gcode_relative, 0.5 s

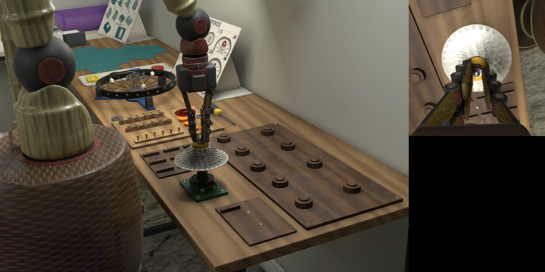R 380 53 959, -1 0 -100, -99 13 1, 14. Camera -1 -1190 1487, 28 88 -38, 94 -32 -6

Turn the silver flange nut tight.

G91 G1 X2.9 Y-1.6 Z-0.1 A-0.1 B-0.1 C-40.2 S7.7
